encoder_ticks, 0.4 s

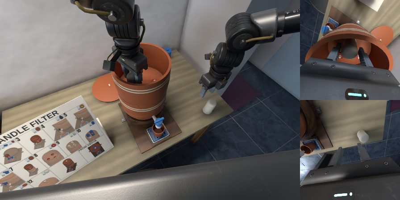R joints 106 42 -125 116 -63 0 -39, 461 -310 192, 0 0 -100, 34 -94 0, 45. L joints 119 -1 -115 101 -59 24 -40, 471 7 318, 0 0 -100, 79 61 0, 54. Torso joints 735. Base. Head -7 57. Camera 120 -9 717, 54 -7 -84, -13 -99 0
3253,2525,620,3370,1333,2048,1601,45,3406,2035,734,3197,1377,2323,1593,54,735,0,0,2048,1963,2700

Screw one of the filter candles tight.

3253,2525,620,3370,1333,2048,1601,45,3354,2053,812,3185,1280,2290,2202,54,735,0,0,2048,1963,2700
